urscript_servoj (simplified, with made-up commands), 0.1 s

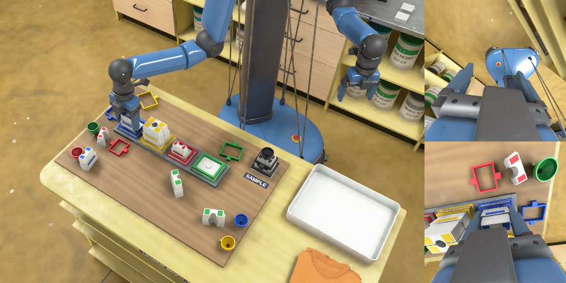R joints 74 7 95 2 -97 -25, 204 -617 74, 6 -7 -100, -75 -66 0, 60. L joints -10 -15 124 0 -109 -1, 330 171 107, 0 0 -100, -19 -98 0, 94. Torso joints 668. Base. Camera 1173 -580 1188, -58 16 -80, 27 96 0
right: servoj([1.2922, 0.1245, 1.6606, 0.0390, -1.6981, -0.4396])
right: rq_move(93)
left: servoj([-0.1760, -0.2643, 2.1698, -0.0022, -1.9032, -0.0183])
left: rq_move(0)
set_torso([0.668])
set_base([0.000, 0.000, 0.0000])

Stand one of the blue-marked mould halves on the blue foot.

right: servoj([1.2922, 0.1235, 1.6511, 0.0393, -1.6862, -0.4397])
right: rq_move(109)
set_base([0.000, 0.000, 0.0002])
